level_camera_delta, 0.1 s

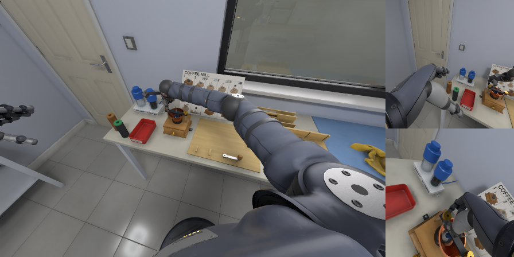R -156 511 613, 0 100 0, -26 0 96, 11, tips 16 29 124, 15 64 125, 7 45 63, -10 43 56, -22 42 51. L -470 271 251, 53 65 54, 50 28 -82, 96, tips 15 12 123, 21 -106 124, 4 -106 125, -13 -107 122, -28 -104 102. Base. Head -24 49. Camera 672, 0 75 66, 100 0 0

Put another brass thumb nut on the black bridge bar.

R500500500500500500506t498495500i502505500m500500502r500499503l500499501 L500500500 B500500500
